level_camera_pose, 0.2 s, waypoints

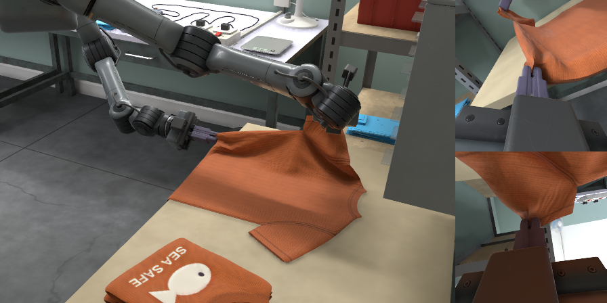R 271 479 1084, 19 48 86, -98 0 22, 3. L -9 595 1180, 91 0 -42, -32 66 -68, 3. Base. Camera 1366, 2 47 88, 100 -4 0
R568620521519548586402500522003 L498649545591500458468566432003 B500500500

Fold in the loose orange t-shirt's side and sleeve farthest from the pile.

R569620524515549586401500517003 L498649546591500459470569434002
